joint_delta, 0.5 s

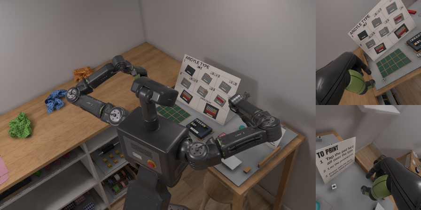R joints 102 41 -113 102 -105 105 -34, 473 -290 133, -1 -1 -100, 4 -100 1, 11, tips 15 28 125, 15 65 125, 6 44 74, -10 40 66, -21 39 59. L joints 124 94 -92 128 -85 81 -158, 355 345 300, 1 -1 -100, -97 25 -1, 6, tips 15 -32 124, 15 -61 125, 6 -44 74, -10 -41 66, -22 -39 60. Torso joints 456. Base. Camera -663 -673 1438, 55 50 -67, 59 -80 -11

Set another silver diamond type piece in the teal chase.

R412328481176657500682500t500500499i500500500m500500500r500500500l500500500 L514546530433537554386499t500500500i500500500m500500500r500500500l501500499 B500500500
